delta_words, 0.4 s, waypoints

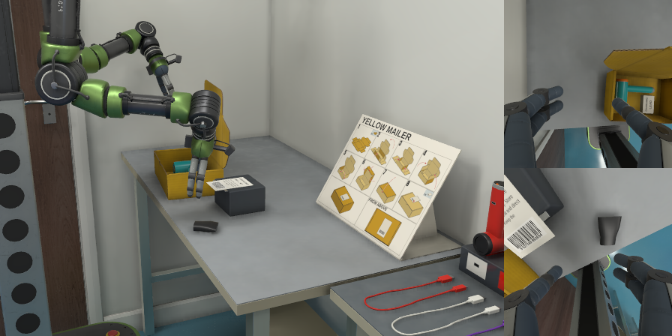R -143 522 1442, -15 99 2, -4 1 -100, 74, tips 0 -47 145, 12 45 147, -12 44 147. L -273 394 1971, 35 94 5, 30 -6 -95, 70, tips 0 44 144, 12 -43 145, -12 -43 145. Base. Camera 1429, 0 31 95, 100 0 0

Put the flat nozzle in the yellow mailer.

R right 16 down 34 near 51 tipnear 1 cw 3 tipleft 1 close 1t500500500i500500500m500500500 L right 0 close 1t500500500i500500500m500500500 B500500500
